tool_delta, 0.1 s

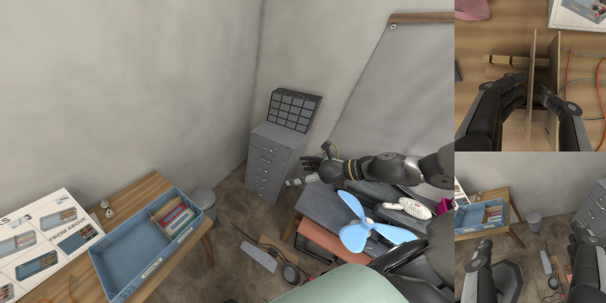R 256 409 375, -59 62 51, 70 8 71, 126, tips 0 -75 145, 23 74 147, 0 74 147, -23 74 147. L -784 764 -131, -38 87 31, 65 1 76, 14, tips 0 17 145, 23 -15 147, 0 -15 147, -23 -14 147. Base. Camera 816, 0 64 77, 100 0 0

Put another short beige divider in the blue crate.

R500500500 L499500501500500500491t500495500i500504500m500505500r500504500 B500500500
